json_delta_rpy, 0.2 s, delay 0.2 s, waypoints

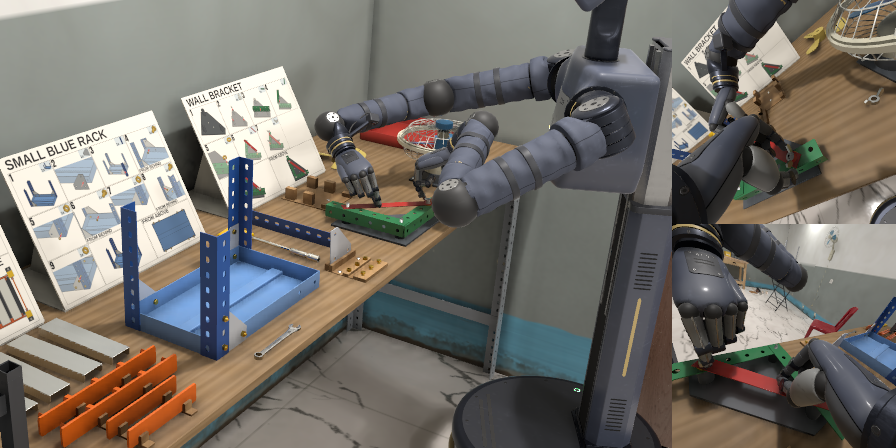R 508 21 857, -46 13 -88, -25 93 27, 0, tips 15 48 120, 16 54 126, 7 44 64, -10 41 57, -22 41 52. L 384 -23 868, 3 -1 -100, -93 37 -3, 19, tips 15 -22 124, 15 -68 125, 6 -44 74, -10 -41 66, -21 -40 59. Base. Camera 464 2002 1638, 6 -92 -39, -99 -9 5

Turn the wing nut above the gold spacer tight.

{"right": {"position": {"x": -1.6, "y": 0.5, "z": -9.9}, "rotation": {"roll": -0.5, "pitch": 0.0, "yaw": -0.5}, "thumb": {"thumb_x": 4.4, "thumb_y": 22.9, "thumb_z": -12.6}, "index": {"index_x": 8.1, "index_y": -37.7, "index_z": -22.3}, "middle": {"middle_x": 0.0, "middle_y": 0.5, "middle_z": -0.1}, "ring": {"ring_x": -1.1, "ring_y": 2.1, "ring_z": -1.1}, "little": {"little_x": 0.4, "little_y": -0.1, "little_z": 0.2}}, "left": {"position": {"x": -38.6, "y": 2.7, "z": -1.3}, "rotation": {"roll": 0.1, "pitch": 0.0, "yaw": 8.6}, "grip": 0.21, "thumb": {"thumb_x": 0.1, "thumb_y": 0.0, "thumb_z": 0.0}, "index": {"index_x": -0.5, "index_y": -3.5, "index_z": 0.5}, "middle": {"middle_x": -0.1, "middle_y": 0.0, "middle_z": -0.3}, "ring": {"ring_x": 0.0, "ring_y": -0.1, "ring_z": -0.3}, "little": {"little_x": 0.3, "little_y": 0.0, "little_z": 0.1}}}
